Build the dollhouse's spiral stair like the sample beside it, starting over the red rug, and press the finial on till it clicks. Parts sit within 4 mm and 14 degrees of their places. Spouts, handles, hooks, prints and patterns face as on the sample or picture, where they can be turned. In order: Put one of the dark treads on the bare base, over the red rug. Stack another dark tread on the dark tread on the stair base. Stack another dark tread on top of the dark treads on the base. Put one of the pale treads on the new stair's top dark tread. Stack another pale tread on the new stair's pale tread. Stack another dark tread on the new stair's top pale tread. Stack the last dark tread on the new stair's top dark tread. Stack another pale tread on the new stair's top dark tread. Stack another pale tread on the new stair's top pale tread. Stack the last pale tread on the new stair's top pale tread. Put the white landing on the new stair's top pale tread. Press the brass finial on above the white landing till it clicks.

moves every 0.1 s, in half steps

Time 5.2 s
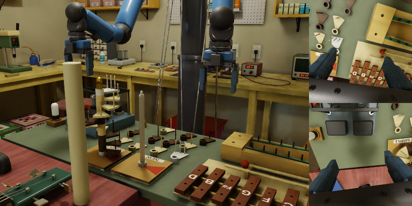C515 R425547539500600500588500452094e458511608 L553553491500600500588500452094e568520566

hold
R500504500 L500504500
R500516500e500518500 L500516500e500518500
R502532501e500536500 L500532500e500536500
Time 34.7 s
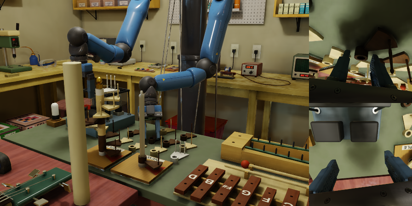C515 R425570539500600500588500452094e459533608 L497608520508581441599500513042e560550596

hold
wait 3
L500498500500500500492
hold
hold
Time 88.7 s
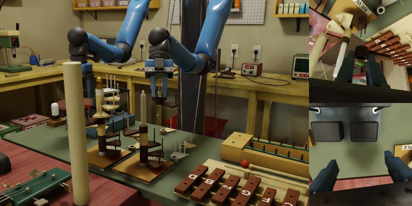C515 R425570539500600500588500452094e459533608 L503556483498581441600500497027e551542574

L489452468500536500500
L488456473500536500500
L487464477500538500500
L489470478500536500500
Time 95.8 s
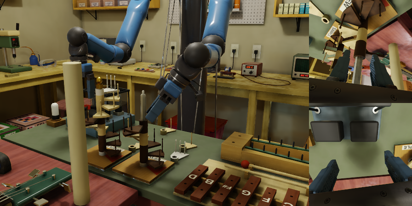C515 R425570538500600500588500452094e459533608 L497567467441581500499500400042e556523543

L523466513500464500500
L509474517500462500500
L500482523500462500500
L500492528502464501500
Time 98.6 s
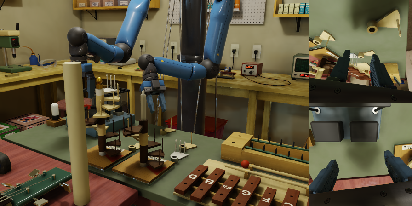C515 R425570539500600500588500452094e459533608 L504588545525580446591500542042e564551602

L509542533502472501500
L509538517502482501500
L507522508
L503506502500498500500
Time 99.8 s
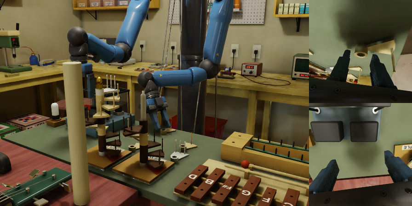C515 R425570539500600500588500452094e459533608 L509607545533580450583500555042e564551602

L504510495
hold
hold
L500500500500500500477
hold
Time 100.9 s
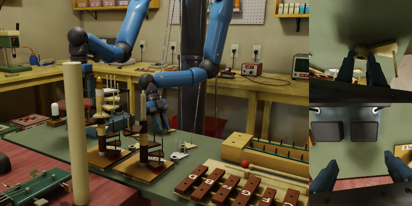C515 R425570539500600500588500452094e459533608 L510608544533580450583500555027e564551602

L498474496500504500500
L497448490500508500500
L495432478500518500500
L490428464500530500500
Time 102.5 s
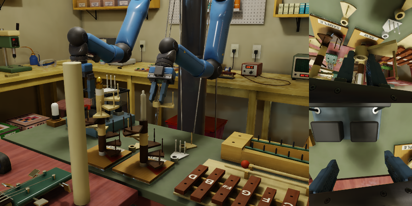C515 R425570539500600500588500452094e459533608 L501567510477580445592500462027e566551596

L491442457500538500500
L491436457500536500500
L488436457500536500500
L488438457500538500500
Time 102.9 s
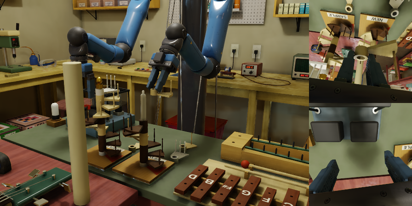C515 R425570539500600500588500452094e459533608 L498553501463581454578500437027e561548585

L490444458500538500500
L488452460500536500500
L488462460500536500500
L488468460500536500500
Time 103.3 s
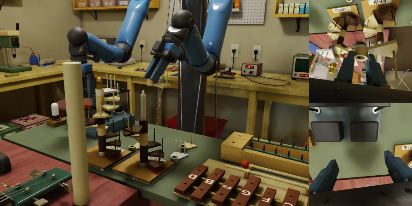C515 R425570539500600500588500452094e459533608 L496543491451581467557500418027e556542570

L488474460500536500500
L490480461500538500500
L490484461499538502500
L490488461500536500500
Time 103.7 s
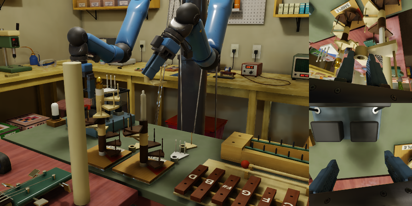C515 R425570539500600500588500452094e459533608 L493539482443580482530500405027e555534557

L491490463500536500500
L491492463500536500500
L492496465498532499500
L494500469497528500500
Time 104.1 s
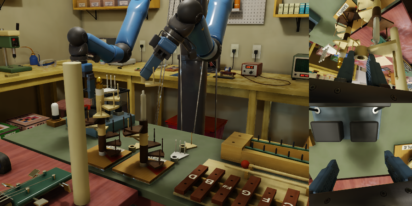C515 R425570538500600500588500452094e459533608 L491538474441581497504500400027e553524545

L496500473499526502500
L496502476500522500500
L496504479500518500500
L497506482500516500500
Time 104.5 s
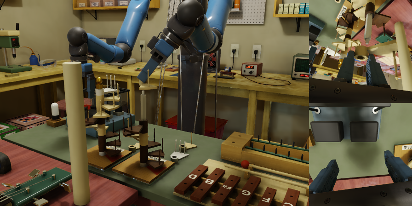C515 R425570539500600500588500452094e459533608 L490539469441580508488500401027e552515537

L497510488498514499500
L499512492498508499500
L500508497500504500500
hold
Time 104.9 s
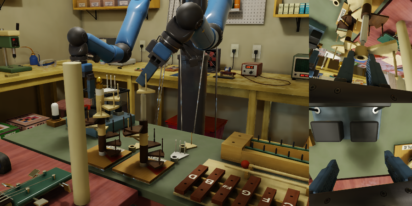C515 R425570539500600500588500452094e459533608 L490541467442581511482500402027e551510535

hold
L503506500
L503516500500498500500
L500520500
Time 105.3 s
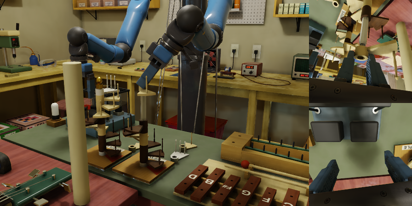C515 R425570539500600500588500452094e459533608 L490543467442580510482500402027e551511535

L500518500
L500514500
L502512501
hold
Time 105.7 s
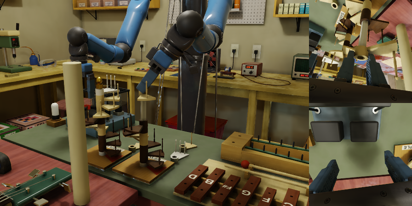C515 R425570539500600500588500452094e459533608 L490547467442580510482500402027e551512535

hold
hold
L500526500
L500554500
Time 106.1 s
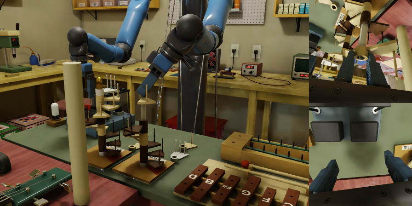C515 R425570539500600500588500452094e459533608 L490551467442581511482500402027e551512536

L500570500
L500572500
L500556500
L500536500499500502515
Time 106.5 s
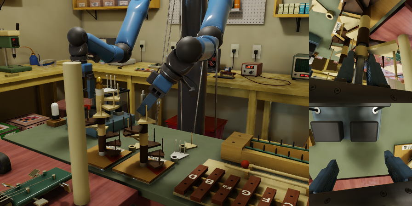C515 R425570538500600500588500452094e459533608 L490565467441580511482500402027e552513536

L502516501
L500502500498500499500
L500498500
hold
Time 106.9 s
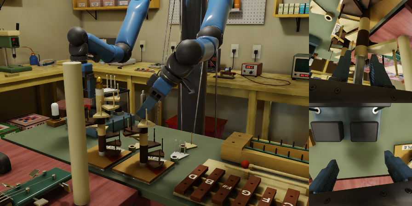C515 R425570539500600500588500452094e459533608 L490566467441580510482499402042e552513536

hold
hold
hold
L516480500500496500500
L532464498500492500500
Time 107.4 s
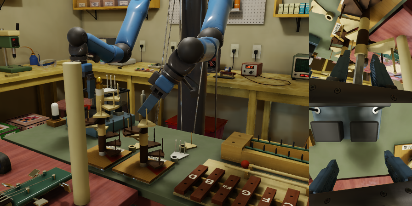C515 R425570538500600500588500452094e459533608 L492563467441581509484499401042e552514537

L544468499500480500500
L547482502502470501500
L542500508502464501500
L533514511500462500500
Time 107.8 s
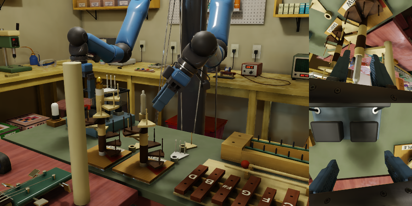C515 R426570539500600500588500452094e458533608 L502561468441580495508500400042e559525545

L526526513500464500500
L522530515500464500500
L520530516500462500500
L521530522500462500500
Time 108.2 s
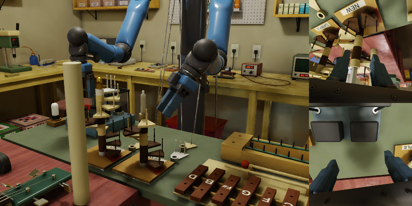C515 R425570539500600500588500452094e459533608 L507567471445580478536500407042e562536557

L520530529500464500500
L520528536500464500500
L521522547500462500500
L524518557500462500500
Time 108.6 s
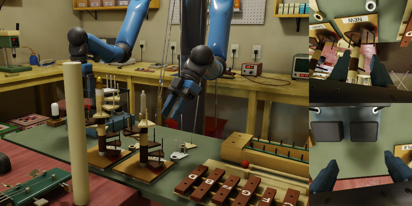C515 R425570538500600500588500452094e459533608 L512573480453580463561500421042e565545572

L523516564500464500500
L523514567500464500500
L524516563500464500500
L525520556500462500500
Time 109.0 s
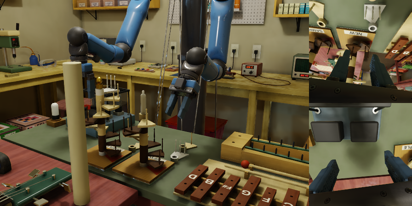C515 R425570539500600500588500452094e458533608 L517576494465580451581500442042e570551590

L524522550500462500500
L524526547500464500500
L524532544500464500500
L523536541500462500500
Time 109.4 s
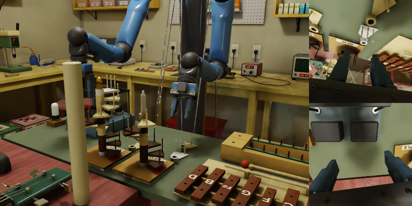C515 R425570539500600500588500452094e459533608 L522583505481580443594500467042e575552603

L523542536502462501500
L520550529502466501500
L513552513500474500500
L507548498501484498500
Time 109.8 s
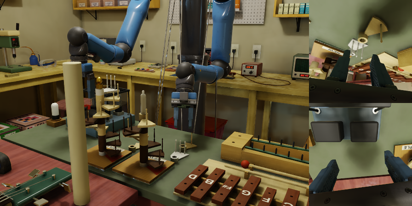C515 R425570539500600500588500452094e459533608 L526594509494580441599500490042e578552608

L502528494
hold
hold
hold
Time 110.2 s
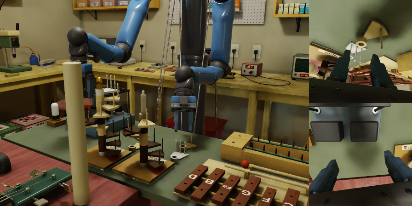C515 R425570539500600500588500452094e459533608 L526596509495581441600500491042e577552607

hold
L499516492
L499534482
L498546473499500502500
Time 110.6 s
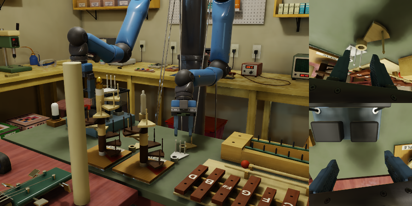C515 R425570539500600500588500452094e459533608 L526601506495581441600500491042e577552606

L498550473
L498538480
L499522489
L501510496
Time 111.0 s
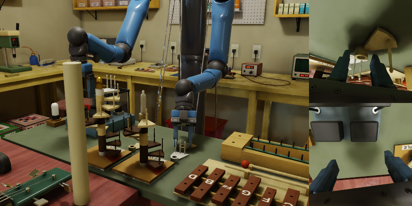C515 R425570539500600500588500452094e459533608 L526608502495580441600500491042e574552602

L501502498
hold
L500498500500500500477
hold
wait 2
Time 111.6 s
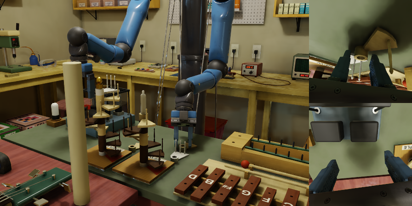C515 R425570539500600500588500452094e459533608 L526608502494580441600500491033e574552602

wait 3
L500500500500500500492
hold
hold
L499474502
